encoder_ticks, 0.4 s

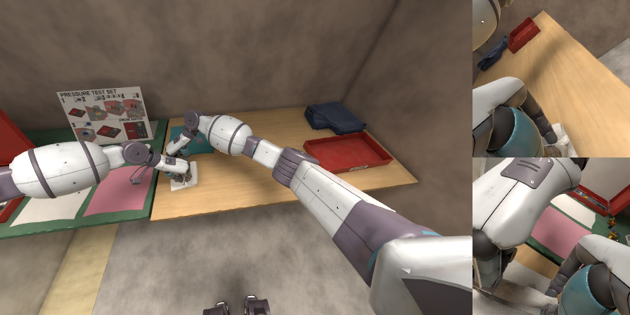R joints 70 6 -65 65 83 -70 -52, 681 209 52, -9 2 -100, -15 99 3, 0, tips 22 45 152, 25 70 154, 9 56 79. L joints 85 60 -97 107 98 -37 -51, 584 188 54, 10 -1 -100, -11 99 -2, 0, tips 22 -45 153, 24 -70 154, 9 -56 79. Torso joints 529. Base. Camera 154 -9 699, 64 -7 -77, -12 -99 0
2850,2117,1313,2792,2990,1254,1460,0,22,45,152,25,70,154,9,56,79,3010,2726,946,3265,3164,1627,1469,0,22,-45,153,24,-70,154,9,-56,79,529,0,0,2048

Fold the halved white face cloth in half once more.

2851,2100,1312,2776,2986,1256,1458,0,23,60,147,27,57,149,9,56,79,3004,2736,949,3263,3166,1636,1471,0,24,-60,147,26,-57,149,9,-55,78,528,0,0,2048
